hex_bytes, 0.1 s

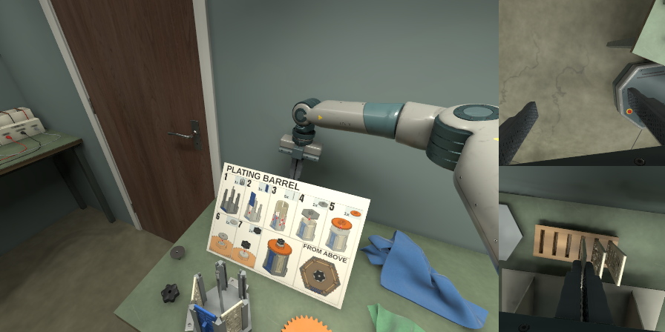R 159 461 606, -4 100 2, 90 5 -44, 4. L -545 251 215, 0 100 0, 100 0 8, 128. Base. Camera 623, 0 54 84, 100 0 0

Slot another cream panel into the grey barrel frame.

7EC7F76D77D37F2800FFF800800800800800800000800800800
